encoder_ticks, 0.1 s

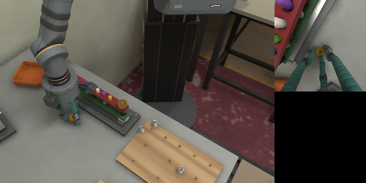R joints 41 6 61 93 -7 31 -4, 451 -399 18, 0 0 -100, 79 62 0, 38. Torso joints 841. Base. Camera 940 -192 737, -64 2 -77, 3 100 0
2518,2117,2742,3102,1963,2398,2007,38,841,0,0,2048

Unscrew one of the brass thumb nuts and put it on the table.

2518,2117,2742,3102,1963,2398,2009,45,841,0,0,2048
